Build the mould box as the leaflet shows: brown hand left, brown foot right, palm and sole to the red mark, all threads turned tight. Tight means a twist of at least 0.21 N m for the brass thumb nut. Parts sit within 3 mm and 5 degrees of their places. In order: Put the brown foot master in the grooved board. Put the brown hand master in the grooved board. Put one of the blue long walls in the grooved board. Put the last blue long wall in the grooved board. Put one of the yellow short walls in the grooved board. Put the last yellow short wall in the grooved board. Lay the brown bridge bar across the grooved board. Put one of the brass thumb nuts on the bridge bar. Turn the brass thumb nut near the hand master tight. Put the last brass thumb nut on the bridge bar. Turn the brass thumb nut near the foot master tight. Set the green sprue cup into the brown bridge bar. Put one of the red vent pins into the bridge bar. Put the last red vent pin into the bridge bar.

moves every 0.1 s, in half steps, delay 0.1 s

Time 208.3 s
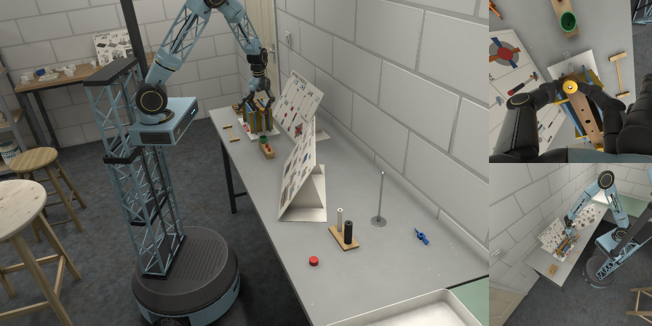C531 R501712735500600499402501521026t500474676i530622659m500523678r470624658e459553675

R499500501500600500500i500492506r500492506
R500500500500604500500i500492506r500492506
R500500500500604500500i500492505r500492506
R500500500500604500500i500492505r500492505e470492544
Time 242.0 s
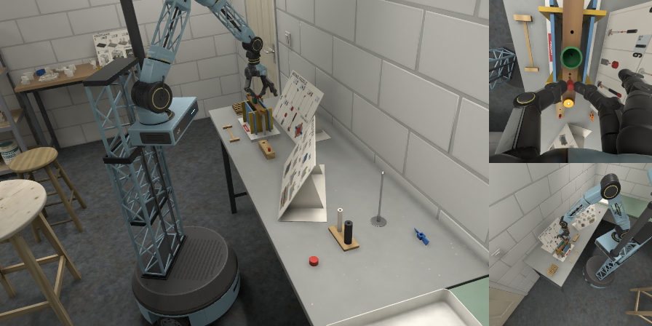C531 R496701755500600500597500526008t500483675i530594676m500514678r470594676e432547708

R496510499503500494500
R499510499
R500510500501500499500
R500508500
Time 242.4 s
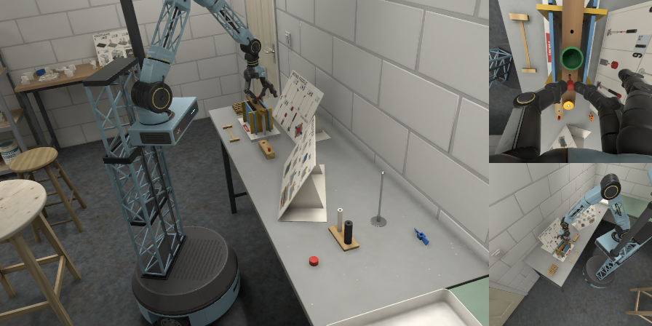C531 R496703755503600501597496526008t500483675i530594676m500514678r470594676e431547709

R499506499
R499506499
R500510500
R500512500
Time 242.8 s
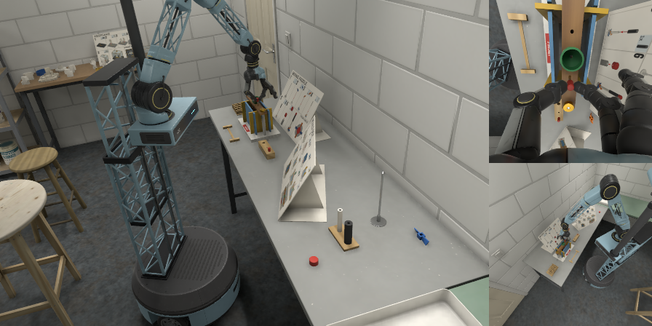C531 R496705755504600502597496526008t500483675i530594676m500514678r470594676e432548709

R500512500
R500510500
R501510499
R500510497
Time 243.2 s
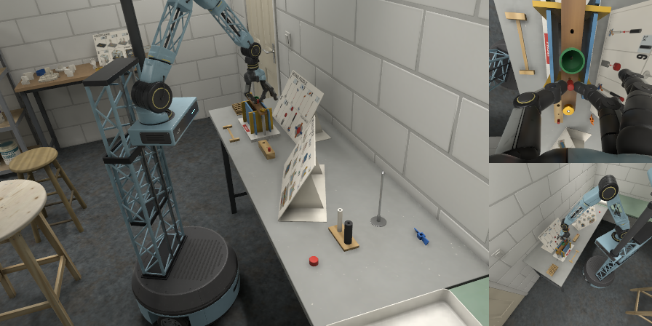C531 R496707755504600502597496526008t500483675i530594676m500514678r470594676e433549710

R499510499
R500510500
R500510500
R500512500
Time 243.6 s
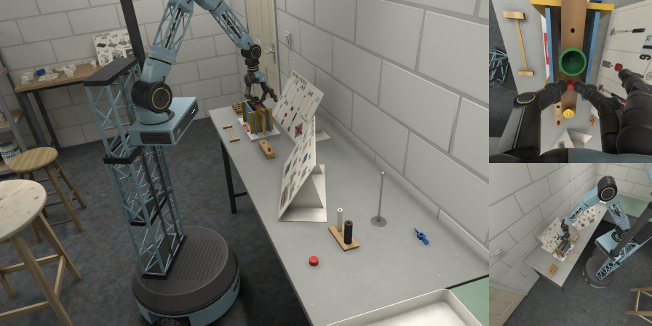C531 R496710755504600502597496526008t500483675i530594676m500514678r470594676e435550711

R499510499
hold
hold
hold
